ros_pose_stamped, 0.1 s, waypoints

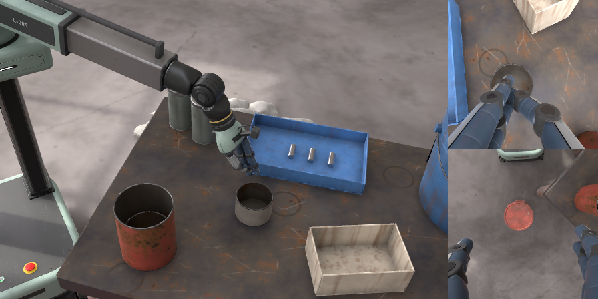R 650 1 1154, 0 0 -100, 0 100 0, 126, tips 0 -75 146, 12 74 147, -12 74 147. L 667 614 893, 36 26 -89, 57 -82 -1, 0, tips 0 -17 142, 12 -21 158, -12 -19 157. Camera 1403 112 1813, -62 37 -69, 49 87 3
right_pose: {position: {x: 0.6504, y: 0.0009, z: 1.1535}, orientation: {x: 0.000, y: 1.000, z: -0.001, w: 0.000}}
right_gripper: {position: 0.1261}
right_thumb: {thumb_x: 0.0000, thumb_y: -0.0749, thumb_z: 0.1456}
right_index: {index_x: 0.0115, index_y: 0.0736, index_z: 0.1467}
right_middle: {middle_x: -0.0115, middle_y: 0.0736, middle_z: 0.1467}
left_pose: {position: {x: 0.6673, y: 0.6143, z: 0.8927}, orientation: {x: -0.928, y: -0.291, z: -0.219, w: 0.073}}
left_gripper: {position: 0.0000}
left_thumb: {thumb_x: 0.0000, thumb_y: -0.0169, thumb_z: 0.1418}
left_index: {index_x: 0.0115, index_y: -0.0205, index_z: 0.1576}
left_middle: {middle_x: -0.0115, middle_y: -0.0191, middle_z: 0.1573}

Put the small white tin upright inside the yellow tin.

right_pose: {position: {x: 0.6501, y: 0.0007, z: 1.1541}, orientation: {x: 0.000, y: 1.000, z: 0.000, w: 0.000}}
left_pose: {position: {x: 0.6686, y: 0.6356, z: 0.8401}, orientation: {x: -0.915, y: -0.319, z: -0.234, w: 0.082}}
left_thumb: {thumb_x: 0.0000, thumb_y: -0.0349, thumb_z: 0.1238}
left_index: {index_x: 0.0115, index_y: -0.0162, index_z: 0.1574}
left_middle: {middle_x: -0.0115, middle_y: -0.0128, middle_z: 0.1561}
